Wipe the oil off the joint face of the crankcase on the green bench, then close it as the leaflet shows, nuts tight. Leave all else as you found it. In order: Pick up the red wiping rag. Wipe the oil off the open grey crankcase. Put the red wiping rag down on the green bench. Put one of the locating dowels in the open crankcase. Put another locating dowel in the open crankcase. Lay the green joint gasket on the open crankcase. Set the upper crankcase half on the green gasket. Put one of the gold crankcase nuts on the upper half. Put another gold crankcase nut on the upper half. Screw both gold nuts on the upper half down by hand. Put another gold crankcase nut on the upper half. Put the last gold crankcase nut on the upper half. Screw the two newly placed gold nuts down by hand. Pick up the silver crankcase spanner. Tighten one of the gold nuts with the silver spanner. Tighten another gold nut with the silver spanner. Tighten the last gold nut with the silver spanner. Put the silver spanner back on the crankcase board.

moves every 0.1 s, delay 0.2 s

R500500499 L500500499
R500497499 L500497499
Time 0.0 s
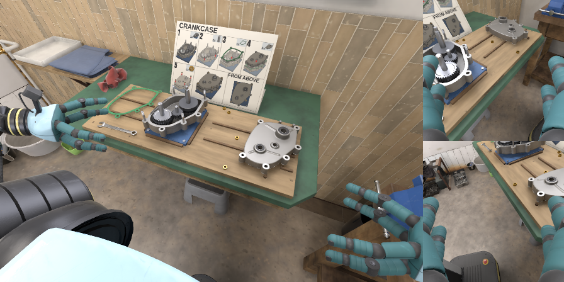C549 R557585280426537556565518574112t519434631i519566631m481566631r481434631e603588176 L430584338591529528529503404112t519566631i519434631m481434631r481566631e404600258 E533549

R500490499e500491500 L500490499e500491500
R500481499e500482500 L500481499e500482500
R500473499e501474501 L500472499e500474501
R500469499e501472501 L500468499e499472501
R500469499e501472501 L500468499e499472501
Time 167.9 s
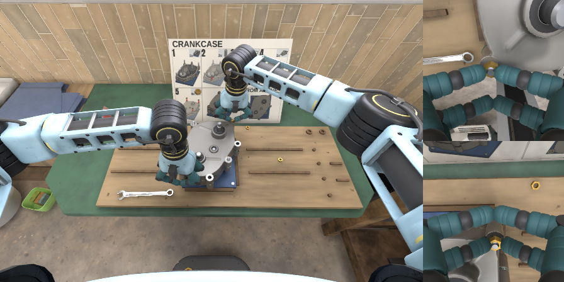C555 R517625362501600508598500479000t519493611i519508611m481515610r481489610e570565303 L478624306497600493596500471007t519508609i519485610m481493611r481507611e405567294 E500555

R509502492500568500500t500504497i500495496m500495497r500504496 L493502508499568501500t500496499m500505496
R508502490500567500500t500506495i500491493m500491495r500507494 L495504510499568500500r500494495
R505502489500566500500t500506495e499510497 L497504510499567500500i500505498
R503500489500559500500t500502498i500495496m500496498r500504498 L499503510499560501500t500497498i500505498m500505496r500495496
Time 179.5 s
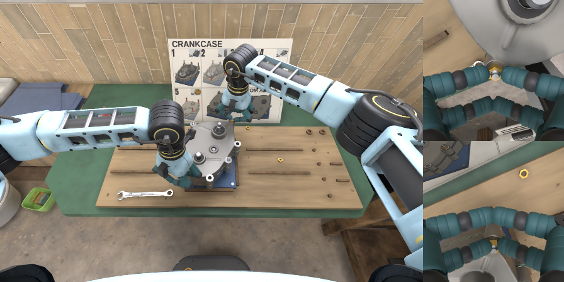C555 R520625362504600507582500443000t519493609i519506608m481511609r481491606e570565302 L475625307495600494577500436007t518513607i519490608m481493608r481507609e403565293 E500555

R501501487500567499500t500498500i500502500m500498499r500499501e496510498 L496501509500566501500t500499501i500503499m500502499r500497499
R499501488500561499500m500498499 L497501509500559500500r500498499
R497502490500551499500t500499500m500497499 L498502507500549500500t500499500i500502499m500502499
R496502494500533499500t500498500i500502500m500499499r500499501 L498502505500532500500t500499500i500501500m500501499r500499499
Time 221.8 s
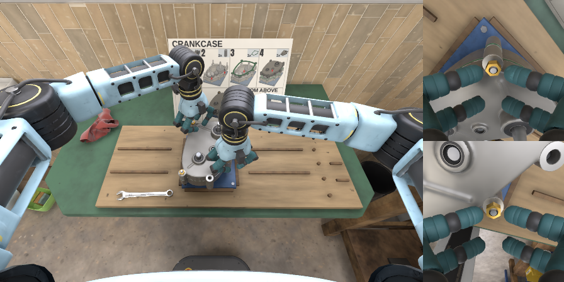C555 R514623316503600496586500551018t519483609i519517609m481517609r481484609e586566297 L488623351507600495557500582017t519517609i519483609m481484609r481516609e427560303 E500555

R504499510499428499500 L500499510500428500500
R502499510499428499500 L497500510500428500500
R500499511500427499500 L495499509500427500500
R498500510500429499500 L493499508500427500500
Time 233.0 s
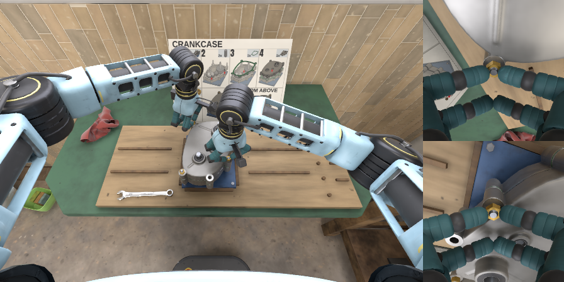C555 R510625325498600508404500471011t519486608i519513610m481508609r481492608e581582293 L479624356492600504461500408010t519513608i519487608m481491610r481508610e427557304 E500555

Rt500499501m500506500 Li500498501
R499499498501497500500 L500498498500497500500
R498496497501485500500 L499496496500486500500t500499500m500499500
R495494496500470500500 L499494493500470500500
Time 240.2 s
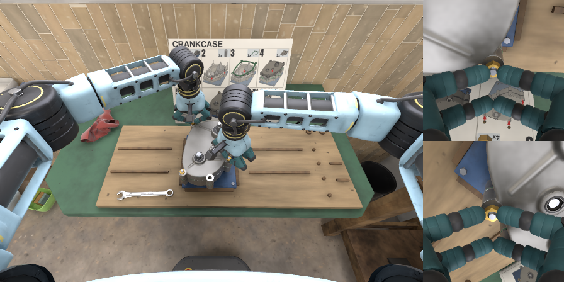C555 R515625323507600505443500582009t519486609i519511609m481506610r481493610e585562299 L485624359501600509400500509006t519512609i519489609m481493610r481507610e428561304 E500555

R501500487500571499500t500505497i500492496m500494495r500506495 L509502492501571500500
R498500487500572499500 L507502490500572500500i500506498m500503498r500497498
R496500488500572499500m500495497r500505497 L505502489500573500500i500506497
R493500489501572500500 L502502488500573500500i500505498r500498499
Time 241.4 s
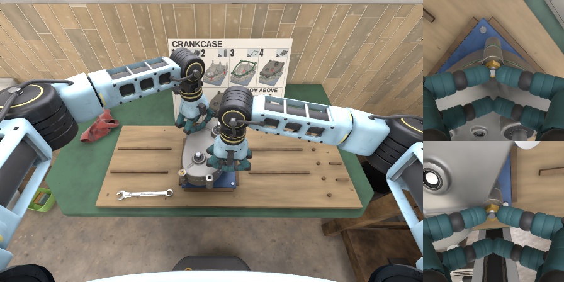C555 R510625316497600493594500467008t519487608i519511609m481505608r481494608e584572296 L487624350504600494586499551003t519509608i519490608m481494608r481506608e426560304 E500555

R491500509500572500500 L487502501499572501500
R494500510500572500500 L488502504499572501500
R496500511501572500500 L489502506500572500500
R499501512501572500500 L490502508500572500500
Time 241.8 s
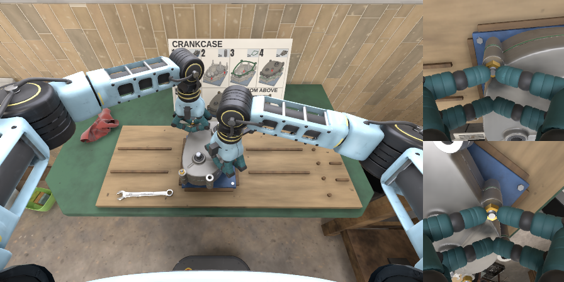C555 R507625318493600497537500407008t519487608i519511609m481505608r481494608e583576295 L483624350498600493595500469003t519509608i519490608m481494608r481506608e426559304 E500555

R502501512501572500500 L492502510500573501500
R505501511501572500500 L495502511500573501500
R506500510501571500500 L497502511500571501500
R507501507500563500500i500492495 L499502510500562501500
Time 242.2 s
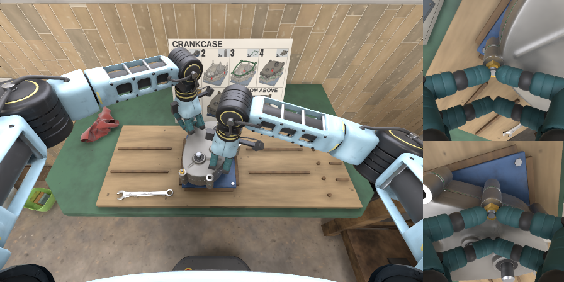C555 R507625322493600504454500411007t519487608i519510609m481505608r481494608e582579294 L479624353493600498539501408003t519509608i519490608m481494608r481506608e426558304 E500555

R507500505500551500500t500503499i500494496m500496498r500504498 L501502508500551501500t500498499i500504498m500501499r500499499
R505500502500532500500t500501500i500498499m500499499r500501499 L501502505500532501500t500499500i500501500
R503500501501516500500t500499500i500501500m500501500r500499500 L500502502500516501500t500501500i500499500m500499500r500501500
Rt500497500i500503500m500503500r500497500 Lt500503500i500496500m500497500r500503500
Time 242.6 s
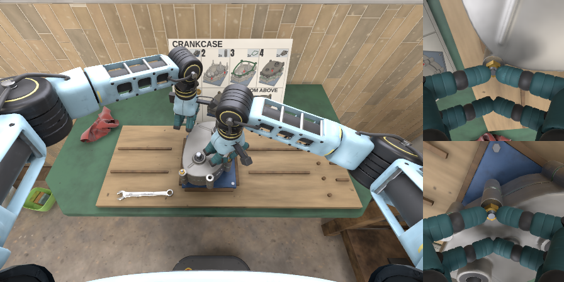C555 R509625325497600507407500462007t519487609i519510609m481505608r481494608e581582293 L479624356493600503469501405003t519510608i519490608m481493608r481506608e427557304 E500555

Rt500495500i500505500m500505500r500495500 L500501500t500506500i500494500m500495500r500505500
Rt500496500 Lt500508501i500492501m500492500r500508500
Rt500499500 Lt500508501i500492501m500493501r500508501
Rt500502500i500502500m500506500r500495500 Lt500503501i500498501m500494501
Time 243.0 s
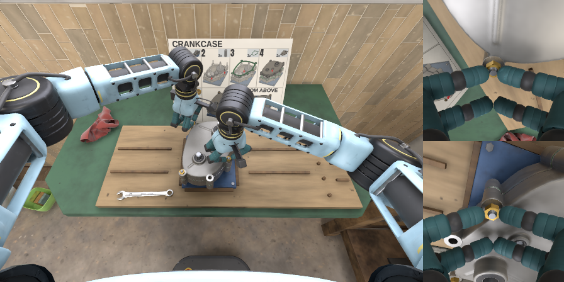C555 R510625325498600508404500471016t519482609i519514609m481510608r481489608e581582292 L479625356493600503461500408013t519515608i519485608m481489608r481511608e427557304 E500555

R499499499500497500500t500502500 L500499498501498500500t500500501
R497496498500486500500t500501500m500505500r500496500 L499496496501486500500
R495494496500470500500 L498494494500470500500
R493494494500452500500 L499494491500452500500t500499500
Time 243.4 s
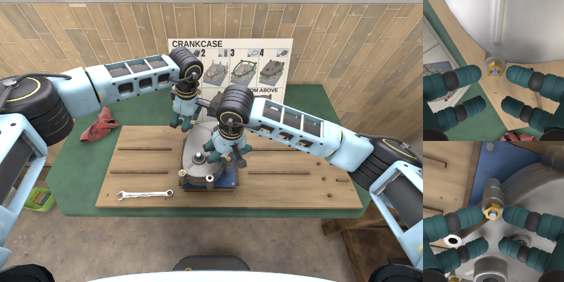C555 R510625325497600508405500469016t519484609i519516609m481514608r481485608e581582292 L479625356493600504463501407019t519518609i519482609m481484609r481516608e427557304 E500555

R493496492500439500500 L500496489500439500500
R493498490500432500500 L502499487500431500500
R495499489500429500500 L504499488500428499500
R497500488500428500500 L506499489500428499500
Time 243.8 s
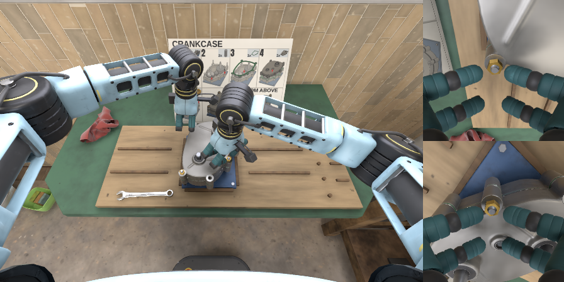C555 R507623323494600505437500423017t519484609i519516609m481516608r481484608e582579294 L479623353492600499518501402018t519517609i519483609m481483609r481517609e426557304 E500555

R500500488500428500500 L508499491500428499500e501502500
R502500487499428500500 L510500492499428500500e503501500
R504499488499428500500 L512500494499428500500
R507499489499428500500 L512500497500428500500
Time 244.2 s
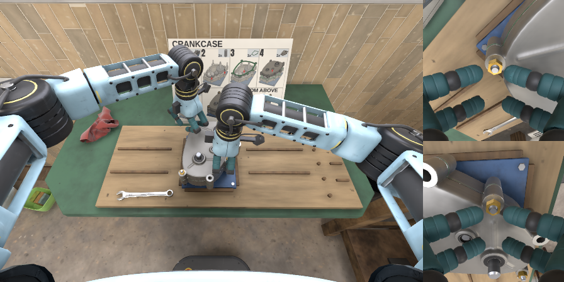C555 R506623319492600499516501401017t519484609i519516609m481516608r481484608e583575295 L481623350496600494586500449018t519517609i519483609m481483609r481517609e426558303 E500555

R508499491500428501500 L511499500500428500500
R510500493500428500500 L511499503500428499500
R511499495500427500500 L510499505500428499500
R512499497500427500500 L508500506500428499500
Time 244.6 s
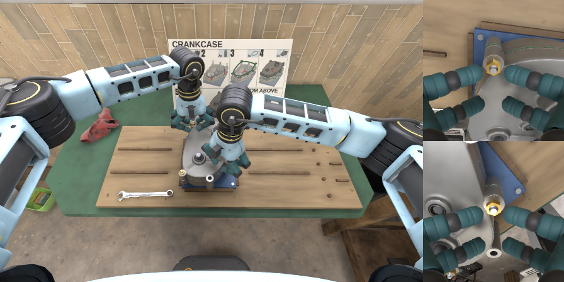C555 R509623315496600493590500457017t519484609i519516609m481516608r481484608e584572296 L486623350504600493591500542017t519517609i519483609m481483609r481517609e427559303 E500555

R512499500499428500500 L506499508500427500500
R511500502499428500500 L504499509500427500500
R510499505500428500500 L502499511500428500500
R509499507500428500500 L500500511500428499500
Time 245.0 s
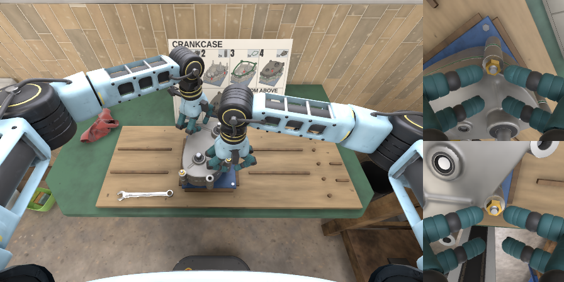C555 R513623315503600492595500531017t519484609i519516609m481516608r481484608e584568297 L489623352508600497538500593017t519517609i519483609m481483609r481517609e427560303 E500555

R507499509500428500500 L497499510500428499500
R505500510500428500500 L495499509500428500500
R502500510500428500500 L492499507500428500500
R500499510500428500500 L491500506500428500500
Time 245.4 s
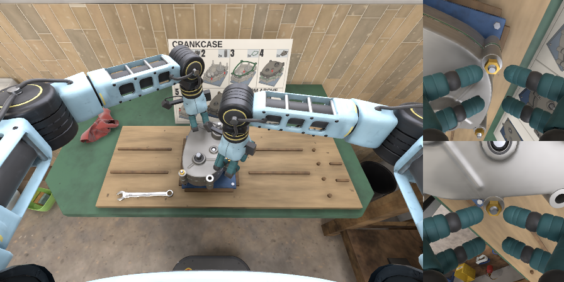C555 R516623318508600497539500592017t519484609i519516609m481516608r481484608e585564298 L488623356508600504455500589017t519517609i519483609m481483609r481517609e427560303 E500555

R497500510500429500500 L490500504500429500500
R496502509500437500500 L490503502500437500500
R495505507500449500500 L491505500500449500500
R497505503500468500500 L494505499500468500500
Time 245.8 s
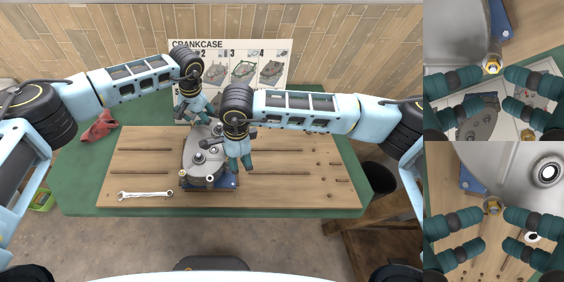C555 R516623322507600504457500590017t519484609i519516609m481516608r481484608e585561299 L485623359502600508403500525017t519517609i519483609m481483609r481517609e427560303 E500555

R498503501500484500500 L497503499500484500500
hold
hold
hold
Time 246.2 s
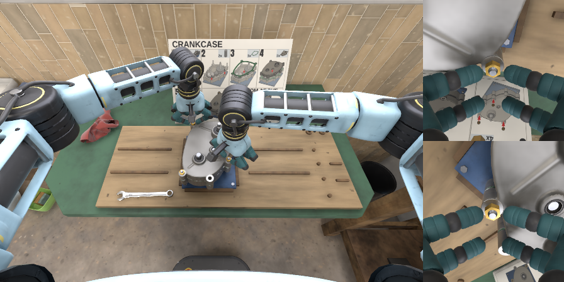C555 R515625323506600506427500568017t519484609i519516609m481516608r481484608e584561299 L483625359499600508401500488017t519517609i519483609m481483609r481517609e427561303 E500555

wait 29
R501500499t500505500i500495500m500496500r500504500 Lt500495500i500505500m500505500r500496501
hold
Rt500505500m500496500r500504500 L501500499t500495500i500505500m500505500r500495500
Rt500505500i500495500m500496500r500504500 Lt500495500i500505500m500505500r500495500
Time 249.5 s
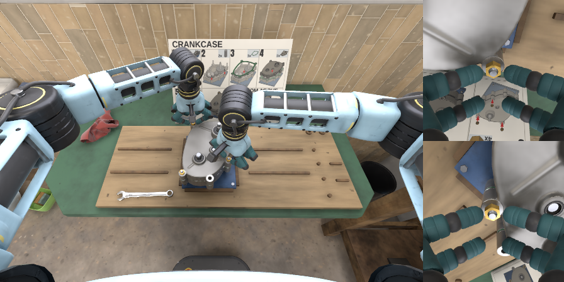C555 R515625324506600506427500568013t519486609i519515609m481515608r481485608e585561299 L483625359499600508401500488014t519515609i519485609m481485609r481515609e427561303 E500555

Rt500505500i500500501m500496500r500504500 Lt500499500i500505500m500505500r500495500
R501500499501503500500t500503500i500501500m500496500r500504500 L500500499501503500500t500501500i500505500m500505500r500495500
R502500498501515500500t500499500m500496501r500504501 L502500499501515500500i500499500m500505500r500495500
R503501496501530500500m500496501r500504501 L504500499501530500500t500499500i500500499m500503500r500497500
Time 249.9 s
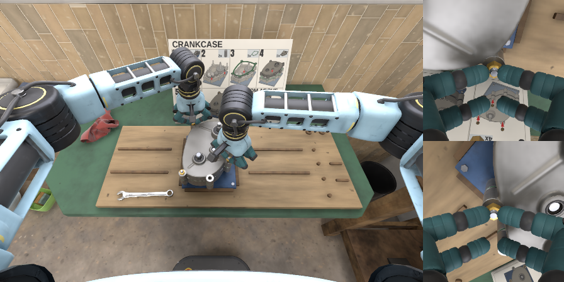C555 R515625324506600506427500569005t519491609i519512609m481510608r481490608e585561299 L484625359499600509401500488005t519511609i519490609m481491609r481509609e428561304 E500555

R503501493500548500500m500496501r500504501 L507500498500548500500t500497498i500503498m500501498r500498498
R503501490500561500500t500502499i500498499m500499499r500501499 L509500496500561500500t500495497i500506496m500503496r500497496
R502500488500569500500t500505498i500495498m500497497r500503497 L510501494500568500500t500495497i500508496m500505496r500495496
R500500487500571500500t500506497i500492496m500495495r500505495 L509501492500571500500m500505496r500495496
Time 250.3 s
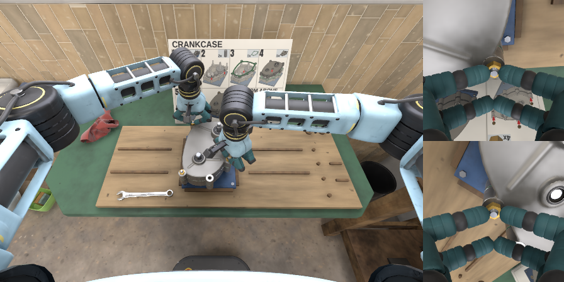C555 R516625322507600504458499591008t519489609i519513609m481507610r481493610e585563298 L485625359502600509403500526004t519511609i519490608m481493609r481507609e427561304 E500555

R497500488500572500500 L507501490501572500500
R495500489500572500500 L505501489501572500500
R493500490500572500500t500503498i500497498m500499498r500501498 L503501488501572500500
R492501491500572500500 L500501488500573500500
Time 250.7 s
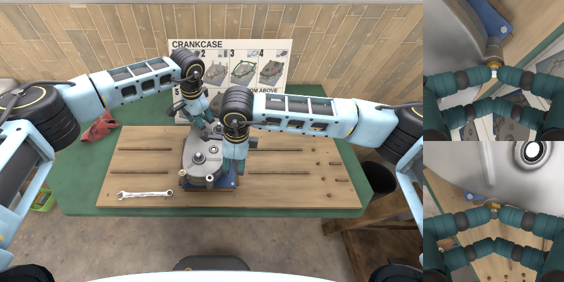C555 R516625318507600497539499592005t519491609i519512608m481506608r481494608e585566298 L489625357508600504455500589003t519510608i519491608m481494607r481506607e427561304 E500555

R490501494499572500500 L498501488500573500500
R489501496499573500500 L495502489500572500500t500497499i500505498m500501499r500499499
R489501499500573500500 L493502490500572500500
R489501501500573500500 L491502492500572501500
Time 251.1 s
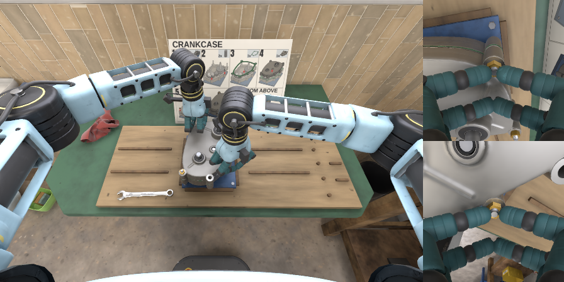C555 R513625316502600493595500531006t519491608i519513609m481507607r481494607e584570297 L489625353508600498538499593003t519510608i519491609m481494607r481506607e427561304 E500555

R490502503500572500500e497515496 L490502494500573501500
R491502505500572500500t500502499m500498499 L489502496500572501500
R493502507500572500500i500496498 L488502498500572500500
R494502509500573501500 L488502501499572501500
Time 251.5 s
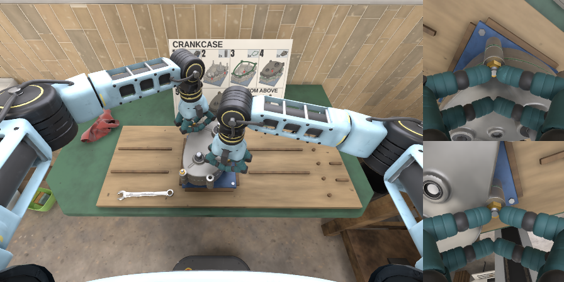C555 R509625316496600494586500448006t519491608i519513608m481507607r481494607e584574296 L486624350503600493595499532003t519510608i519490609m481494607r481507608e427560304 E500555

R496501510500573501500r500502499 L489502503499573501500
R499501510500572501500 L490501505500573501500
R501502510500572501500 L492501508500572501500
R503502510500572501500 L493501509500572501500
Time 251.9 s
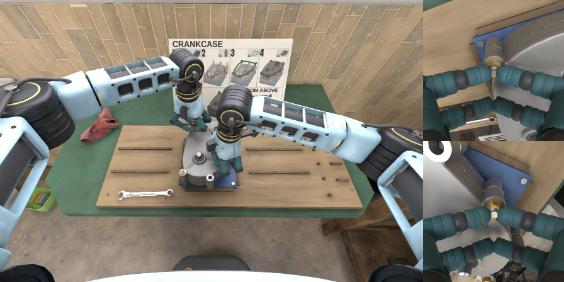C555 R507624320492600500506500400005t519490608i519511607m481507607r481494607e583578295 L481624350496600494580500440003t519510608i519490609m481494607r481507608e426558304 E500555

R506502509501573500500 L496501510500572501500
R508502508500571500500 L498501511500571501500
R508502505501563500500 L500501510500563501500
R507501503501551500500i500499500m500499499r500501499 L501501508500551501500t500498499i500504498
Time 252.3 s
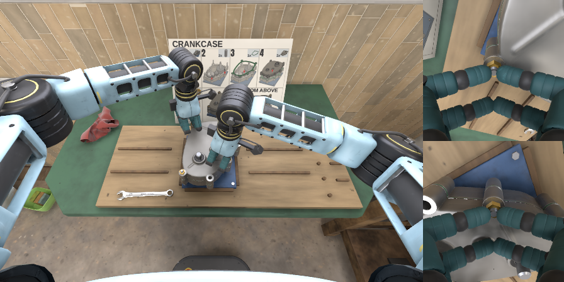C555 R508624323494600505437500423005t519490608i519511607m481507607r481494607e581581293 L479624353493600499518501402003t519510609i519491609m481494607r481507608e426557304 E500555

R505501501501532500500t500501500m500499500r500501500 L501501504500532501500t500499500i500501500m500501500r500499500
R502501500501516500500t500499500i500501500m500501500r500499500 Lt500501500i500499500m500499500r500501500
Rt500496500i500503500m500503500r500497500 L500501500501505501500t500503500i500496500m500497500r500503500
Rt500494500i500506500m500505500r500495500 Lt500506500i500494500m500494500r500506500
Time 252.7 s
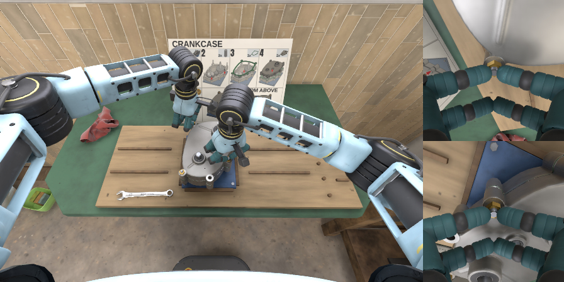C555 R510624325498600508405500468005t519490608i519511607m481507608r481493608e580584292 L479624356493600503463500407003t519510609i519491609m481494608r481507608e427557304 E500555

Rt500493501i500508502m500508501r500492501 Lt500508500i500492500m500492500r500508500
Rt500494501m500507501r500492501 Lt500508501i500493501m500493501r500507501
Rt500498501i500501502 Lt500503500i500497500m500495501r500505501
R500499498500498500500m500503501 L500499498500497500500t500499500m500497501
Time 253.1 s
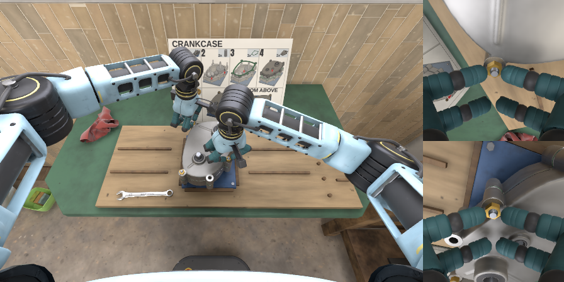C555 R510625325498600509405501470017t519484608i519517608m481512608r481488608e580584291 L479625356492600504461501408016t519517609i519484609m481487608r481513608e427557304 E500555

R498496498500486500500t500501500 L499496496500485500500i500501500
R496494497500470500500 L499494494500470499500t500498500
R493494495500452500500m500501500 L499494491500452499500r500501500
R492496492500439500500 L500496489500439499500e500499500
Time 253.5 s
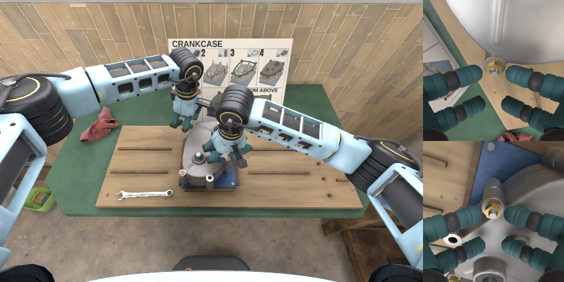C555 R510624325497600508407501462018t519483609i519517609m481516609r481483609e581583292 L479624356492600503470501405018t519517609i519483609m481484609r481516609e427556304 E500555

R493498490499432500500 L502498487499432500500e502500500
R495499488499429500500 L504499487499429500500e502502500
R497500488499428500500 L507500489499428500500e503504500
R499500487500428500500 L508500491500428500500e502504500
